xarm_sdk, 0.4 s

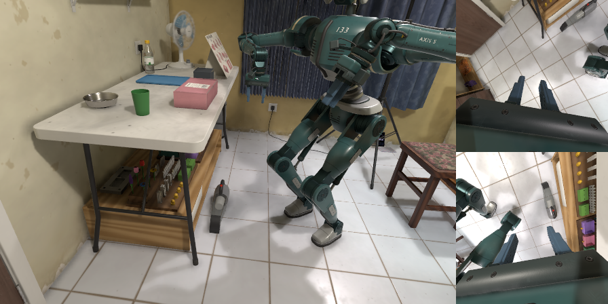R 316 -202 773, 1 1 -100, 76 -65 0, 60. L 417 329 930, 37 -20 -91, -92 -19 -34, 30. Base. Camera 1038 859 1153, -42 -78 -47, -89 46 4
right.set_servo_cartesian([316.3, -202.3, 773.4, 179.9, -0.5, 49.5])
right.set_gripper_position(465)
left.set_servo_cartesian([417.3, 328.7, 930.2, -159.4, -14.5, -83.9])
left.set_gripper_position(232)
base.move(0.0, 0.0, 0.0)

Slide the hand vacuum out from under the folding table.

right.set_servo_cartesian([295.2, -242.0, 686.6, 179.6, 0.0, 50.6])
left.set_servo_cartesian([417.3, 328.6, 930.2, -159.4, -14.5, -83.9])
base.move(0.0, -0.1, 0.0)
